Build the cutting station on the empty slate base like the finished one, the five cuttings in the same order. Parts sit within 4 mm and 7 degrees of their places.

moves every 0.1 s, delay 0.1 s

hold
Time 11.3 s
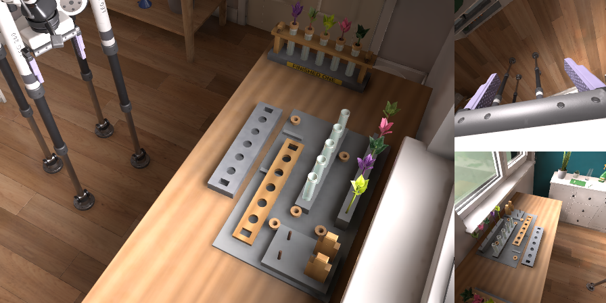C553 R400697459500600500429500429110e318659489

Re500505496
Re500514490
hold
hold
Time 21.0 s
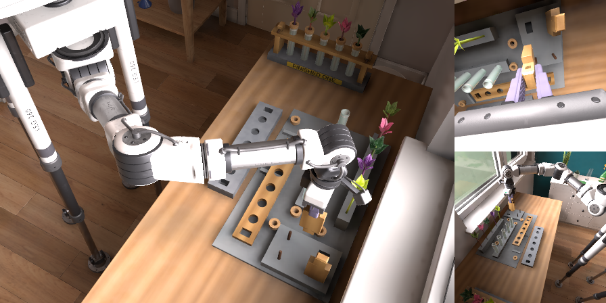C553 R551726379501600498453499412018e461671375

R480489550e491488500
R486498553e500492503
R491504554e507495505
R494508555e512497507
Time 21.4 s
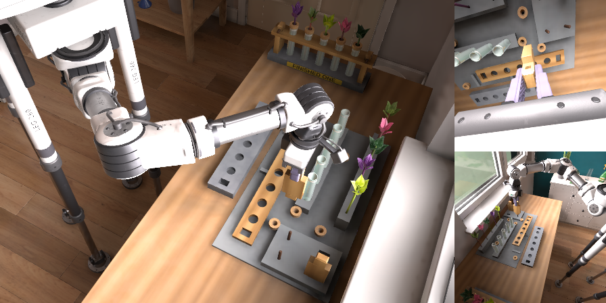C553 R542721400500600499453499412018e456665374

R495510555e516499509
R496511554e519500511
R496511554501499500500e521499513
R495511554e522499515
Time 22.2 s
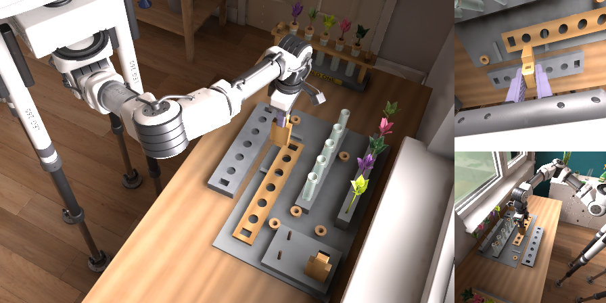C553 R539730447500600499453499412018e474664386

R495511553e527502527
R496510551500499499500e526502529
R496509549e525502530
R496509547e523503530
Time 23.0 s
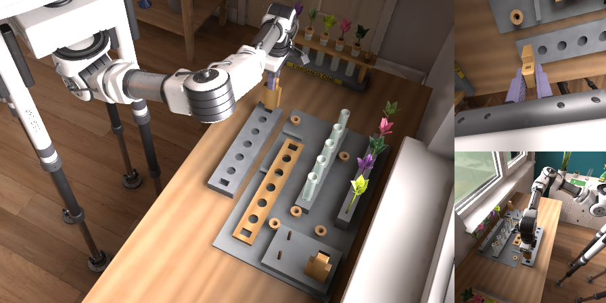C553 R536739488500600499454499411018e495667410

hold
hold
hold
R500505500500499500500
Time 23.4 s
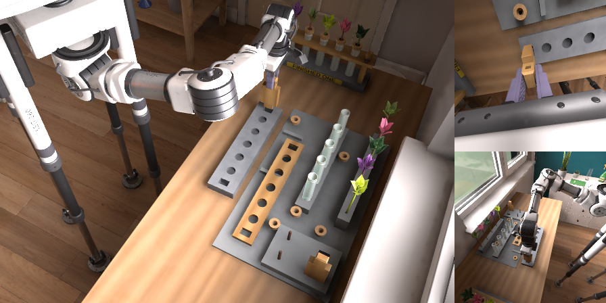C553 R536741490500600499454500411018e496668411

R499509500499499500500
R499510500
R500509500
R500510500
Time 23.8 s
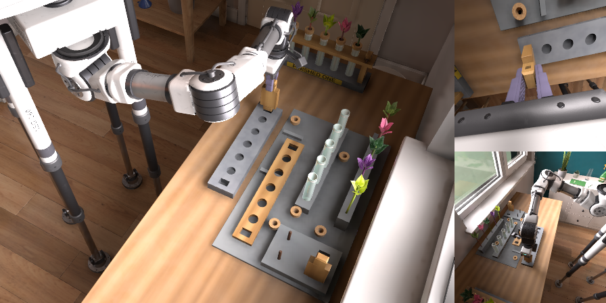C553 R536744490500600499455499411018e496669411

R500510500
R500510500
R500509500
R500505500
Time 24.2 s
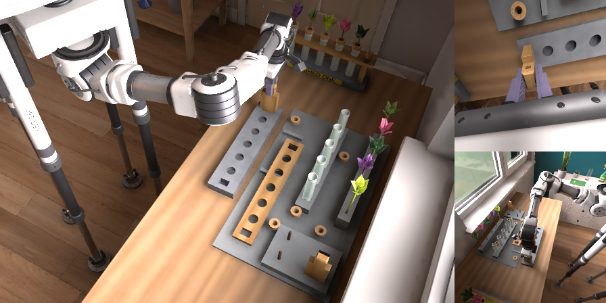C553 R536748490500600499455499411018e497672411

hold
hold
R500502500500500500516
hold
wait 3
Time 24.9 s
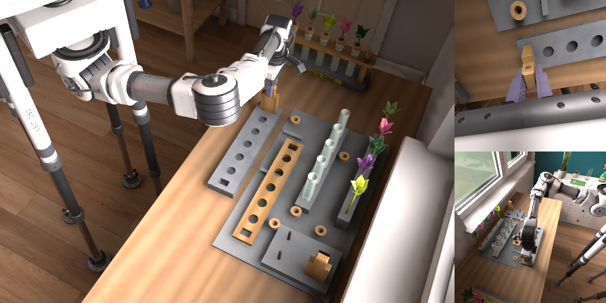C553 R536749490500600499455499411021e497673411

hold
R499494500e499493502
R499484500
R501470498
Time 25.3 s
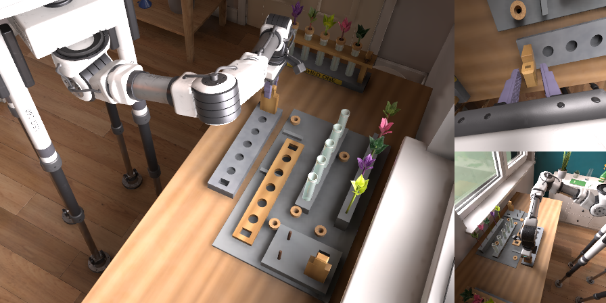C553 R536748490500600499455499411034e497672411

R501458494
R503456482500500500508
R506464466
R508477454
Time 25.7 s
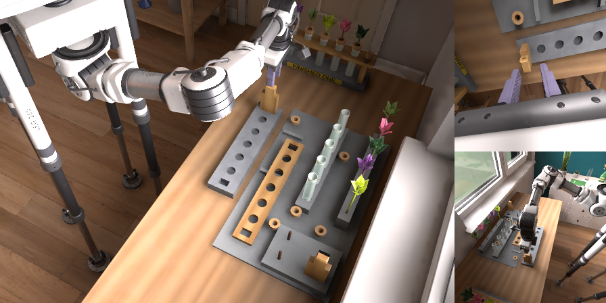C553 R536731485501600499455499411034e493665408

R508490448
R509498446
R509502446e478506472
R509505446500501501500e478504475
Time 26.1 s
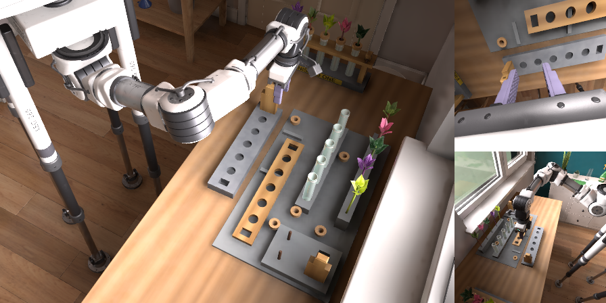C553 R540727462501600499455500411042e483665395

R509506446e478505477
R509505446e479507479
R510504446e480507481
R509504446e482506484
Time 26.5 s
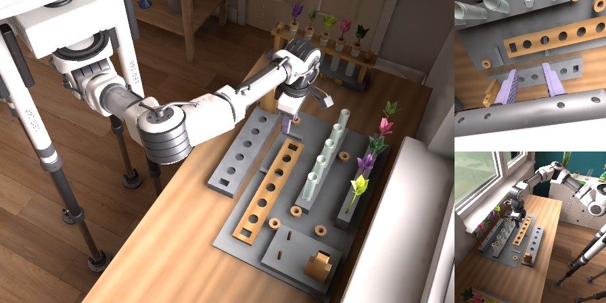C553 R543729438500600500454500411042e474668384

R509505446e484507486
R509505446500501500500e485509487
R509505446e486507489
R509505446e490506492
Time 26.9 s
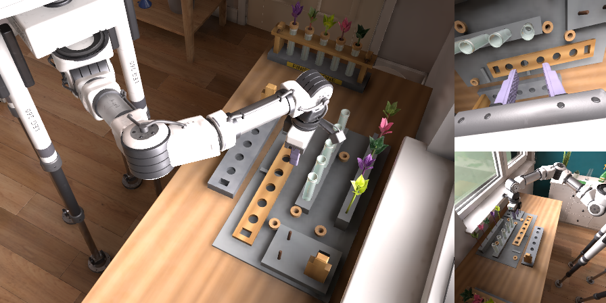C553 R547731415499600500454500411042e466671378

R509505446e494507494
R509505446e495508495
R509505446e499507497
R509505446500501500500e502507499
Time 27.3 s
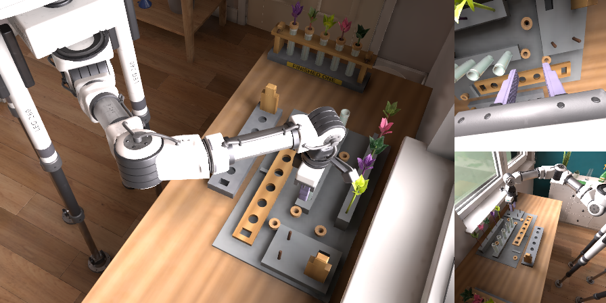C553 R551733391499600500454500411042e463675375

R509504447
R509504447
R509504447
R508505455
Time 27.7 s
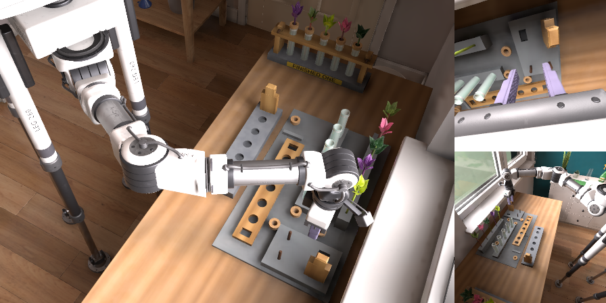C553 R554735367499600501453500412042e464679375

R506503467e513502507
R504502481
R502500492499501500500
hold
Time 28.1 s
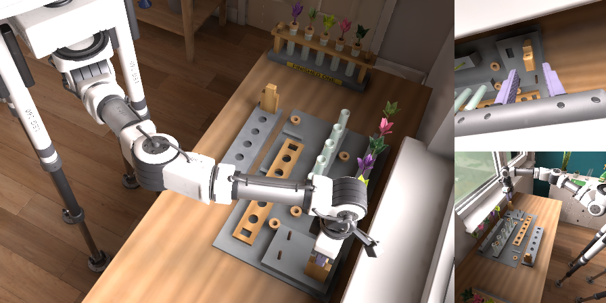C553 R556737355499600501453500412042e469681377

hold
hold
hold
R501507501500500499492
R501514501
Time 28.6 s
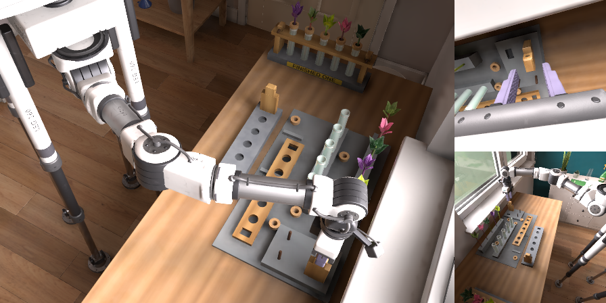C553 R556737355499600500452500412042e470681378

R500521501
R500523500499500500500
R500521500
R500516500
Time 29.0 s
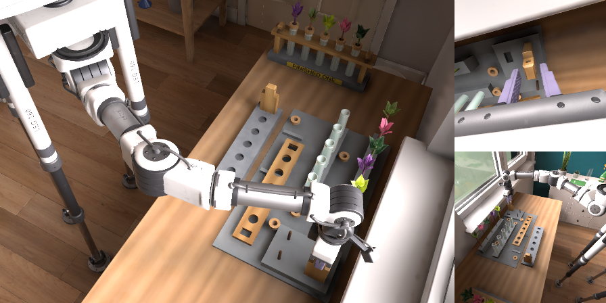C553 R556743355499600500452500412034e469685377

R500509500
hold
hold
R500499500500500500466
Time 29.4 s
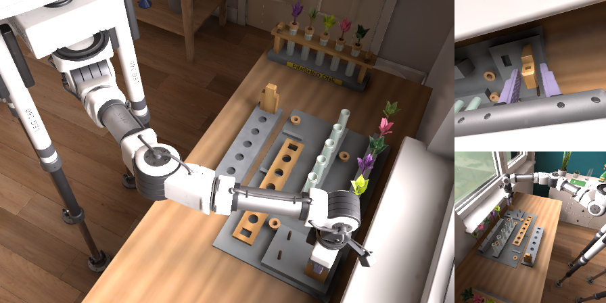C553 R556749355499600499452499412034e469687376

hold
R500500500
hold
hold
hold
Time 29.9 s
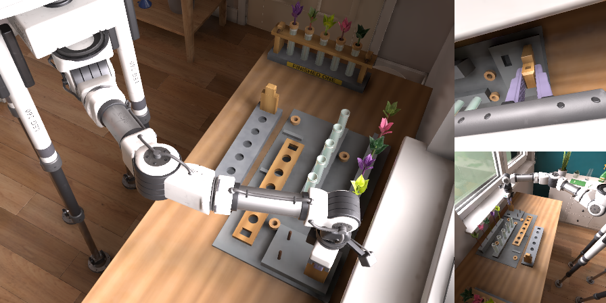C553 R556749355499600499452499412018e469687376

R500498500
R500490500
R500481500
R500477500e500486502
R500478500e500487502
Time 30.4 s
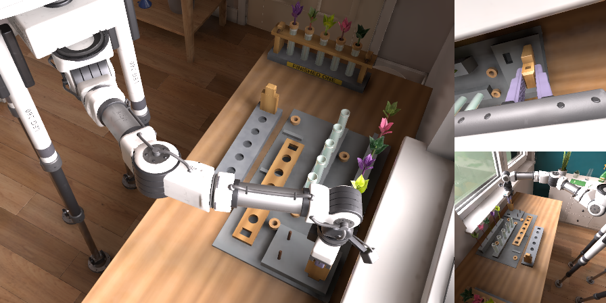C553 R556744355499600500452499412018e469686376

R500486500e500491502
Re500497501
hold
hold
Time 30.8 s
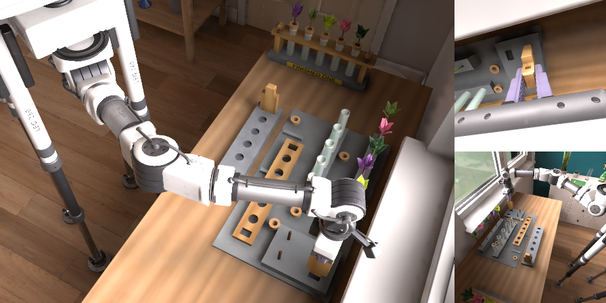C553 R556739355499600499452499412018e469682377

R494494504
R486487509
R476482517
R470481526e465483485
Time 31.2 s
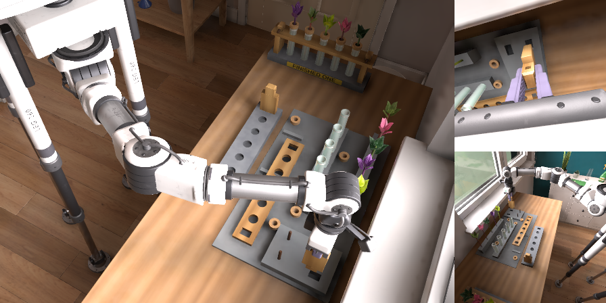C553 R553736357500600499452499412018e465680375

R466485532e463484486
R465490536e464488488
R466496539501499500500e469490491
R468499540e473492493
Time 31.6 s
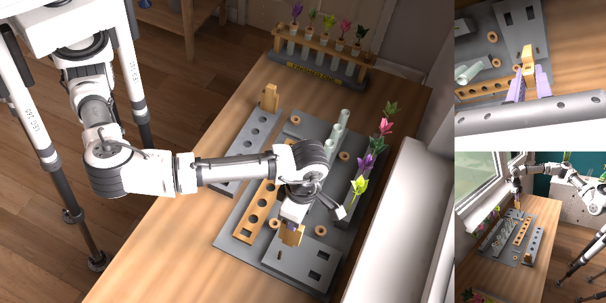C553 R538730372500600499452499412018e450674369

R468502541e477494495
R469504541e480495496
R469504542e482496497
R469504542500499501500e485495498
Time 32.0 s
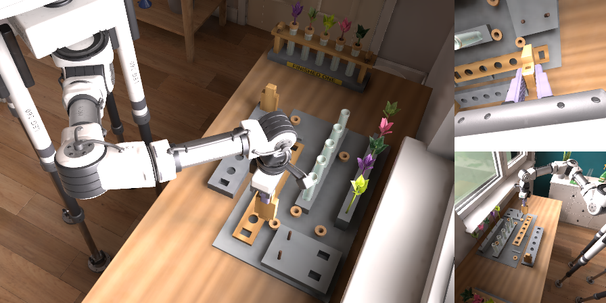C553 R526731388501600499453499412018e439671367

R470505541e488495499
R471505540e491495500
R471506538e492496500
R473506536e495497500
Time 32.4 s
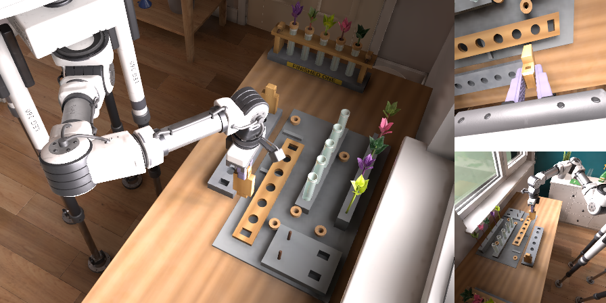C553 R512733408500600498454499411018e433668366

R475508534e498498500
R478510529e500499500
R486514519e503503500
R494515509e504506499
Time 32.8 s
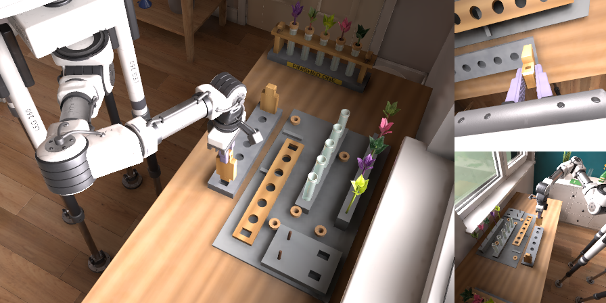C553 R502736420500600499454499411018e432667366

R498510503e502504499
R500504501500499500500
R500500500
hold
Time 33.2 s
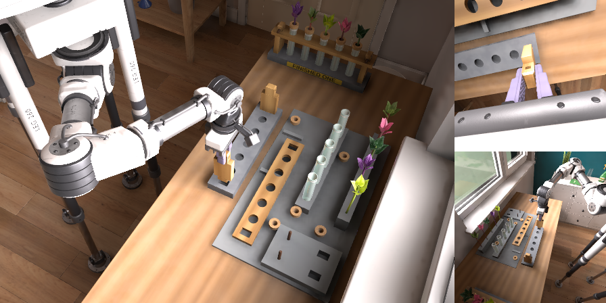C553 R501741423500600499454499411018e433668366

R500500500
R500505500
R500510500
R500511500
R500510500
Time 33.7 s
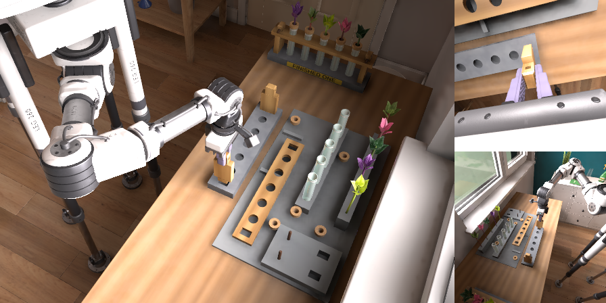C553 R501742423500600499455499411018e433670366

R500509500
R500509500
R500511500500500500500
R500510500
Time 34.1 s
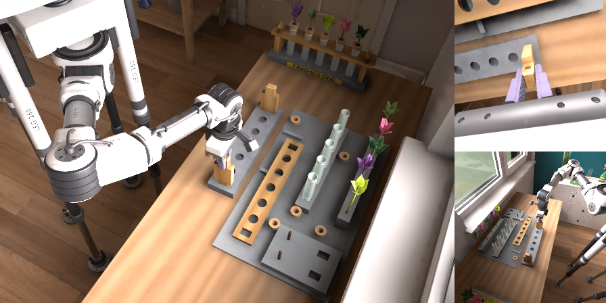C553 R501747423500600499455499411018e434672365

R500506500
hold
hold
R500502500500500500516
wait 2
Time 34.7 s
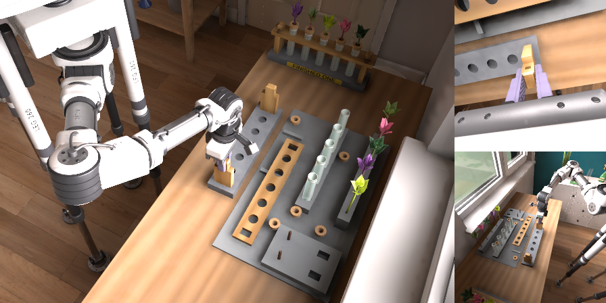C553 R501749423500600499455499411018e435673365

hold
hold
hold
R500494500
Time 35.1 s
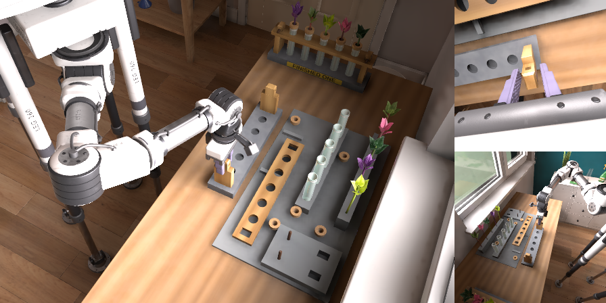C553 R501750423500600499455499411034e435674365

R500484500e495489501
R501477500500498500500
R503476500500493500500
R506482500501488500540
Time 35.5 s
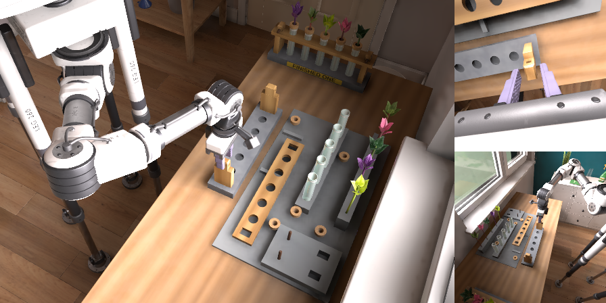C553 R501743423500600499457499410034e433670366

R508492500501485499540
R509499500501483499540
R509501500500482499540e506504500
R509502501500482499540
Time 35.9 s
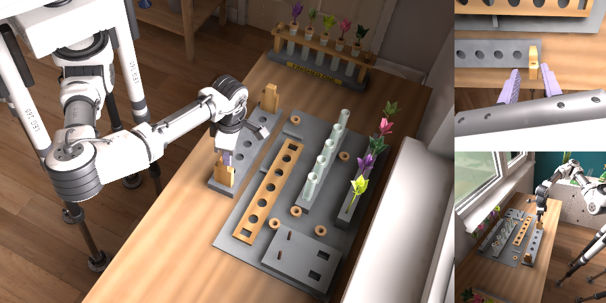C553 R505739423501600500479501402043e434671366

R509503501500482499500
R509503500501482500500
R509503500501482500500
R509504500501482499500
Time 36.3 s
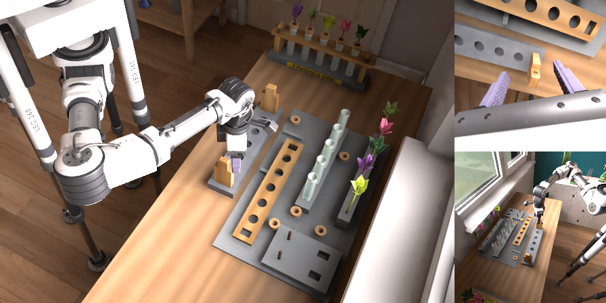C553 R509740423502600502507502400076e437674366

R509504501501482499500e505504500
R509504501500482499500e507504501
R509504501500482499500e508507501
R509504500501483500500e507508500
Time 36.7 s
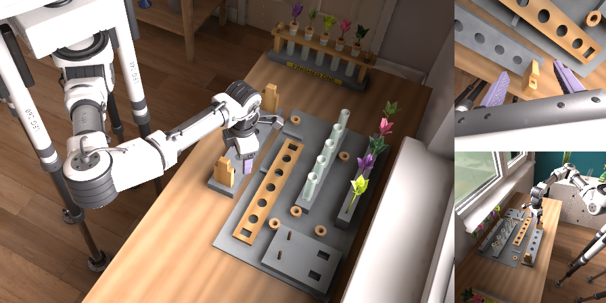C553 R513742423502600503534502406076e440677366

R510505500501483500500e509508501
R510506500501482500500e507508500
R510506499501482500500
R511506499501482500500
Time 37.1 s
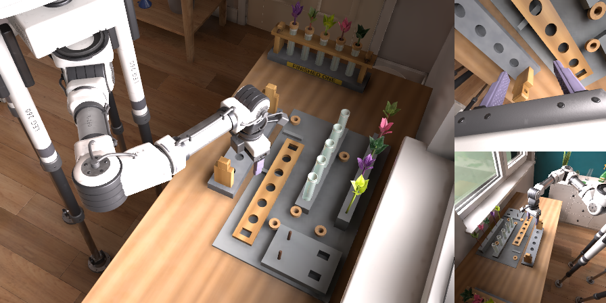C553 R517744423501600506558504418076e444681366

R512508499501482499500
R514510498501482499500
R516511497500482500500
R519516495500484500500e515507505
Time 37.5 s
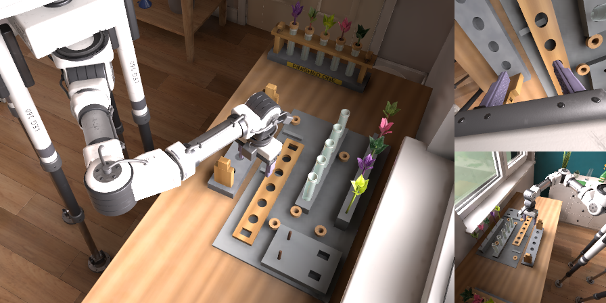C553 R522748422500600507578505437076e448686366

R523522492501486500500
R522524491501490500500
R516522493500495500500
R509515496
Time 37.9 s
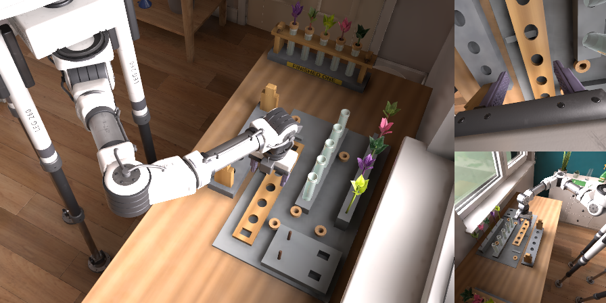C553 R531758419498600508588506453076e455691369

hold
hold
hold
R500500500
R500501500500500500492
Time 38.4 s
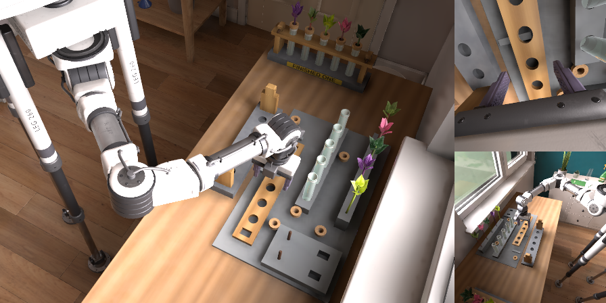C553 R533760418498600508588506453076e456693369

R500506500499500499500
R501512499498500497500
R501517499498500497500
R500520500498501498500e500505500
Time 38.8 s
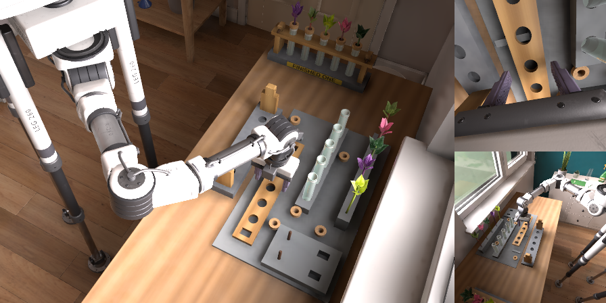C553 R533764418500600506588502453068e456694369

R500517501499501498500
R500512500
R500507500
R500503500
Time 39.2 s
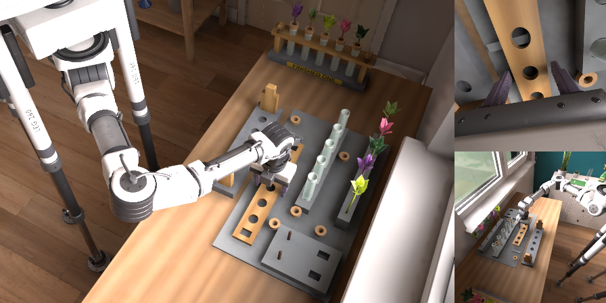C553 R533770418502600505588500452068e456697369

hold
R500499499500500500460
R500499499500500500460
R500500500500500500460
hold
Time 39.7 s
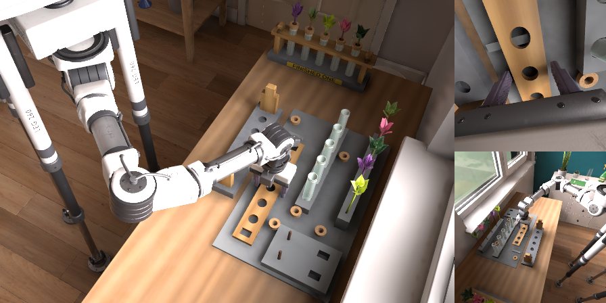C553 R533770418502600505588500452068e456697369

hold
R500500500500500500460
R500498500500500500490
R500490500500500500490
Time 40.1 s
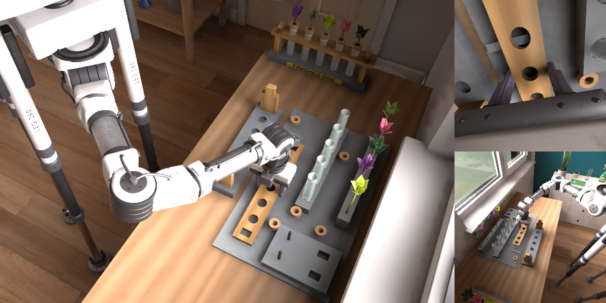C553 R533771418502600505588500452055e456697369

R500481500500500500490
R500477500
R500478500
R500486500
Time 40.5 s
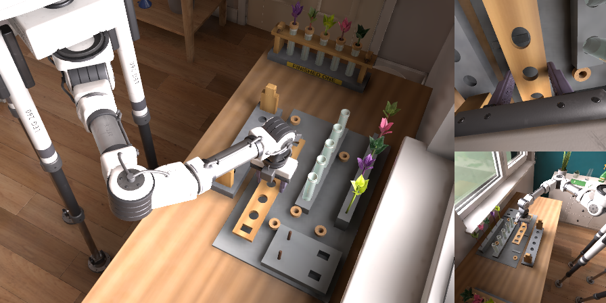C553 R533764418503600505588500452055e455694369

hold
hold
hold
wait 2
R499494508e504494502
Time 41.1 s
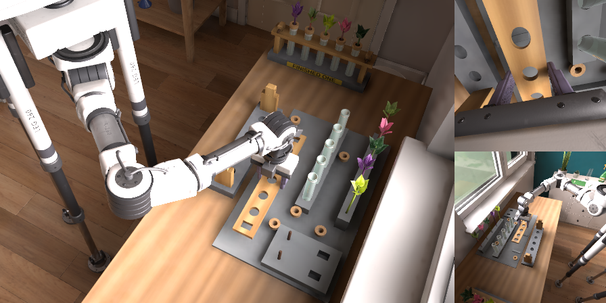C553 R533761418502600505588500452055e455693369

R498487517499499500500e508489504
R496479528498499501500e515485508
R495473536e519483511
R495470540499499501500e521482513
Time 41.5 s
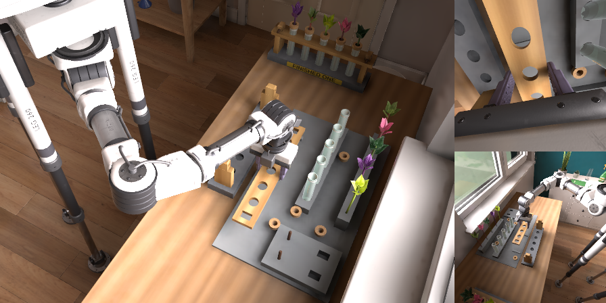C553 R532755425502600503588500453055e459689371

R495469541499499501500e522481515
R494471540499499501500
R495474536498499500500
R497484527
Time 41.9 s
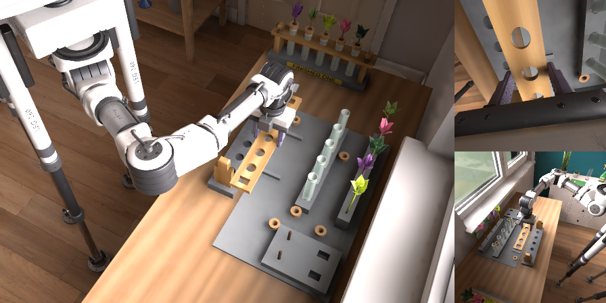C553 R530743442500600501589500454055e468681377

R497494517
R499499507
R500500502
hold
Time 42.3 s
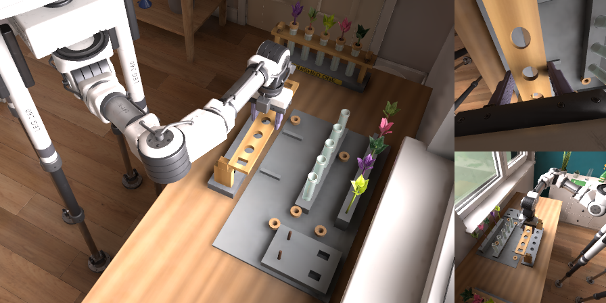C553 R529738451501600500589499454055e473679380

hold
R491500504500500501500
R481501509e497497498
R475504512e497496499
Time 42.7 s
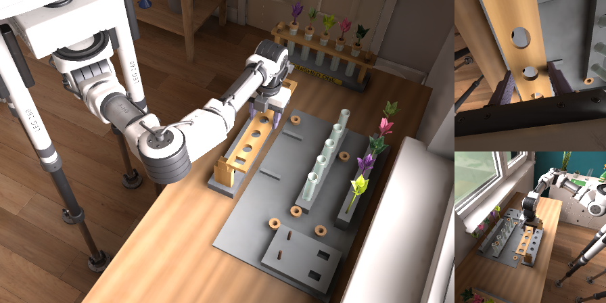C553 R528738452500600500589500454055e473679380

R475507512
R484509508
R494510503
R499511501
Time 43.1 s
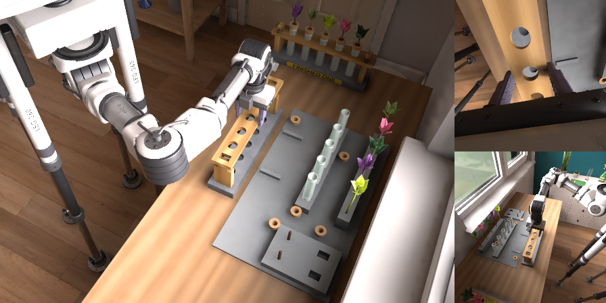C553 R518742456500600500589500454055e472678380

R500510500
R500511500
R500512500
R500512500
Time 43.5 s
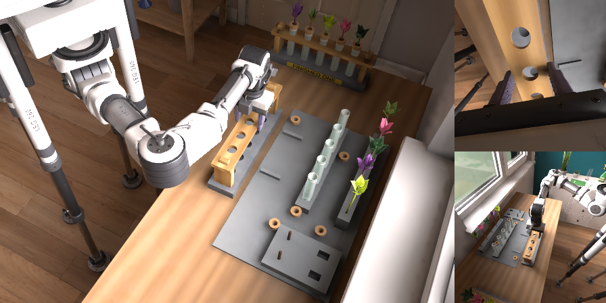C553 R518747456500600500589500454055e472681379

R500510500
R500506500
hold
hold
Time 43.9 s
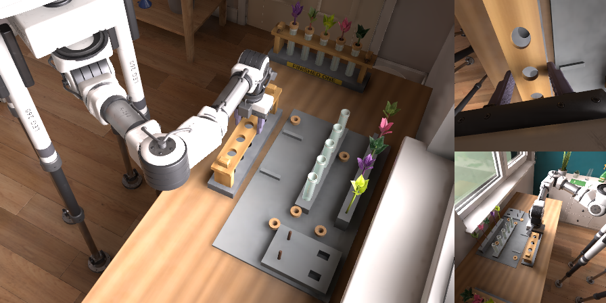C553 R518750456500600500589500454055e472683379

R500504500500500500517
hold
hold
hold
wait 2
